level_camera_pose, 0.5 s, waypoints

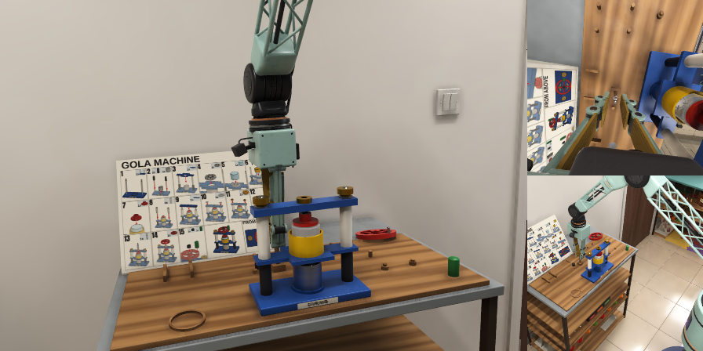R 10 293 860, 0 100 0, 24 0 -97, 28. Base. Camera 1270, -1 18 98, 100 6 0
R503573465500600500524500403028 B500500500

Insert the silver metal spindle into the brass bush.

R503573465500600500524500403002
